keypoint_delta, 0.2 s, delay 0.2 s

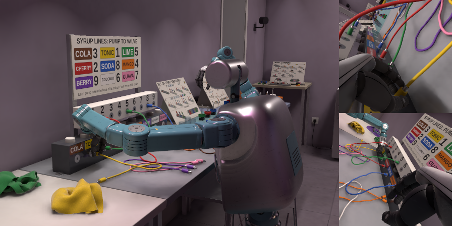R 186 233 2063, -16 98 -12, -87 -19 -45, 25, tips 15 27 125, 24 66 125, 6 67 126. L -307 459 1593, -21 96 20, -46 9 -88, 17, tips 17 -30 125, 25 -62 125, 7 -62 126. Base. Camera 520, 0 18 98, 100 0 0

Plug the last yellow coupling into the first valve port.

R500500500496499498504501502t500500500i500500500m500499500 L504500498497501496500500505t499501500i499499500m500498500 B500500500
